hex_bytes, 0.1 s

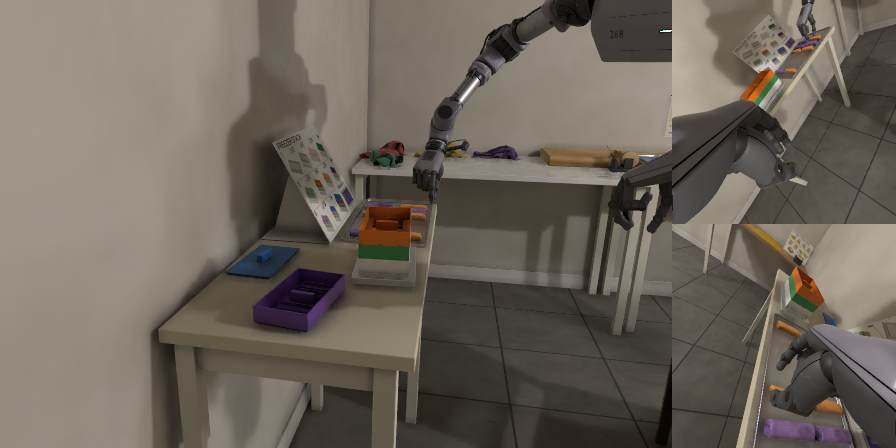R 287 377 1549, -1 100 -5, -48 -5 -88, 16, tips 14 25 124, 22 68 125, 5 43 74, -11 40 66, -27 37 60. L 535 266 895, -1 100 1, 76 1 -65, 21, tips 15 -29 124, 22 -65 126, 5 -65 125, -11 -40 66, -27 -38 59. Base. Camera 455, 0 29 96, 100 0 0

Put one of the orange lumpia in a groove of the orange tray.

73A83C85B800800800D63800800800800800800800800800800800800800800800800800800800800800C8F800800800800800800800800800800800800800800800800800800
